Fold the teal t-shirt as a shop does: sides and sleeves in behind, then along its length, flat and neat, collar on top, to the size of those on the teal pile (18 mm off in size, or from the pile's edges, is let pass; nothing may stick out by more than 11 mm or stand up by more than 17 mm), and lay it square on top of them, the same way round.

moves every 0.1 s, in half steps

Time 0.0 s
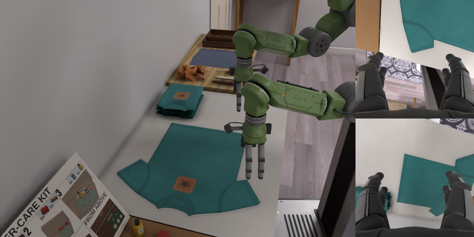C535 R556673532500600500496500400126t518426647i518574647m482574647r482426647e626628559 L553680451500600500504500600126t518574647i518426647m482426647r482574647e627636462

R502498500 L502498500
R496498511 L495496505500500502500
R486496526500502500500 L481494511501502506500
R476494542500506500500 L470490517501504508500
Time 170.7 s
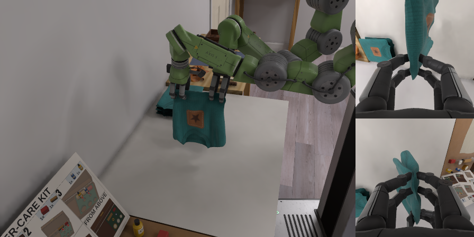C535 R530660513479593469475464410004t518490644i518510644m482511644r482493643e602647552 L496660523496597526471524407003t518510643i518491644m482491644r482510643e570619483

R494490537501500504500 L494488537503500504500
R494490537501500504500 L494488539503500504500
R494490537501502504500 L494490539503500504500
R494490537501502504500 L494490537505500503500
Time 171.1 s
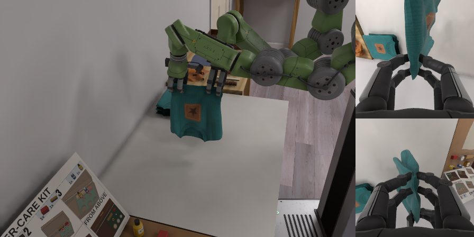C535 R528658522476592469475464410004t518490644i518510644m482511644r482493643e603647554 L494658531494596527470524408003t518510643i518491644m482491644r482510643e568617487

R492490538501500504500 L494488537505498503500
R493490535501500504500 L493488535503498504500
R495492535501502504500 L495490533503500504500
R495492533 L495490533503500504500
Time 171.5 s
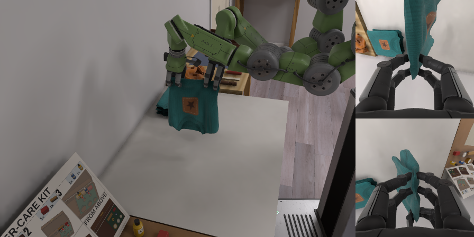C535 R526656530474591469476463410004t518490644i518510644m482511644r482493643e603646557 L492656540492595529470526408003t518510643i518491644m482490644r482510643e566614491

R495492531501500504500 L495488531503500504500
R494492529 L496490529503500504500
R496492527500502502500 L496492527505500503500
R498492525500502502500 L496492525
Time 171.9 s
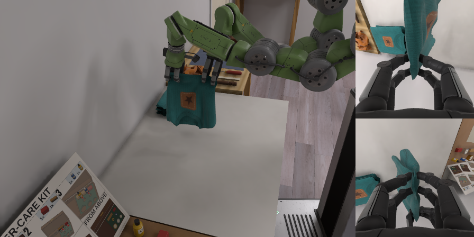C535 R524654537472591470476463410004t518490644i518510644m482511644r482493643e602645559 L490654547490595531470527409003t518510643i518491644m482490644r482510643e565612494

R497494523501500504500 L497492521503500504500
R497494519 L499492518
R498494516 L500492516
R500494512500502502500 L500494512
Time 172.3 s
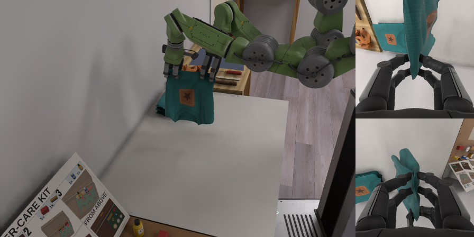C535 R523654542470590470477462410004t518490644i518510644m482511644r482493643e602645561 L489653552489594532469527409003t518510643i518491644m482490644r482510643e564609497

R501496508 L499496506502500502500
Re505486503 L500496502
R502498500
L504498497
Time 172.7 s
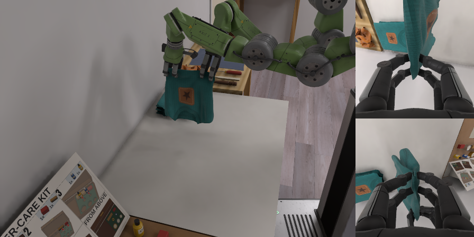C535 R523653543469590470476462410004t518490644i518510644m482511644r482493643e603644561 L488653553488594533469528409003t518510643i518491644m482490644r482510643e563609497

hold
hold
hold
L503498495
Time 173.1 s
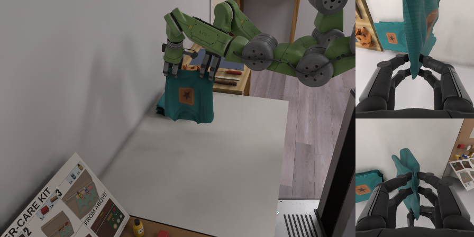C535 R523653543469590470476462410004t518490644i518510644m482511644r482493643e603644561 L488653553488594533469528409003t518510643i518491644m482490644r482510643e563609497

R503496495
Re500490498
hold
hold
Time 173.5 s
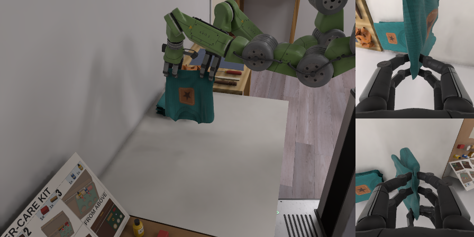C535 R523653543469590470476462410004t518490644i518510644m482511644r482493643e603644561 L488653553488594533469528409003t518510643i518491644m482490644r482510643e564609497

hold
hold
hold
L504498497
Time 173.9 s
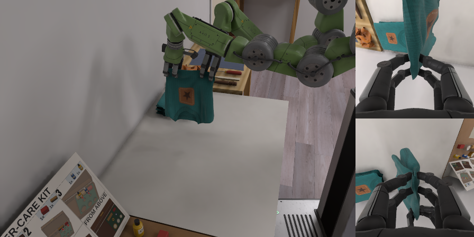C535 R523653543469590470476462410004t518490644i518510644m482511644r482493643e603644561 L488653553488594533469528409003t518510643i518491644m482490644r482510643e563609497

hold
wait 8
L503498495
R501498496500498500500 L503498493500498500500 B500500499
R503498491 L503498491 B501500497
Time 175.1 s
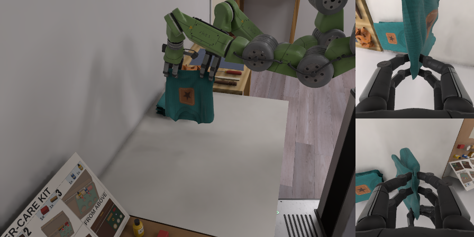C535 R523653543470590470477462410004t518490644i518510644m482511644r482493643e603644561 L489653552488594533470528409003t518510643i518491644m482490644r482510643e564610497

R503498491 L500498490 B501500496
R503500491500498500500 L500498488500498500500 B501501495
R500498490 L502498486 B501501494
R502498486500498500500 L504498483500498500500 B501501493
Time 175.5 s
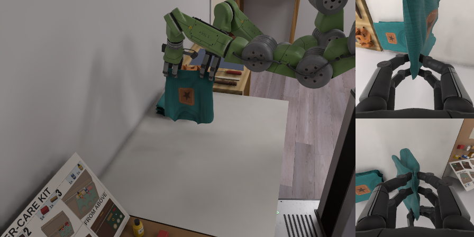C535 R523653543470590470477462410004t518490644i518510644m482511644r482493643e603644561 L488653552488594532469528409003t518510643i518491644m482490644r482510643e563610497

R504498485500496500500 L503498481500496500500 B501500493
R504498485 L501498482500496500500 B501500492
R502498484500496502500 L501498478500496500500 B502501490
R501498482500496502500 L500498476500496500500 B502501489
